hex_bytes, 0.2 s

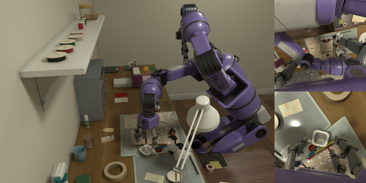R 30 781 959, -6 100 -6, -68 0 73, 86. L 260 395 1179, 2 100 0, 8 0 -100, 128. Camera 869, -1 45 89, 100 3 0

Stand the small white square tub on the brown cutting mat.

80D80393C800800800541800801800800800800000
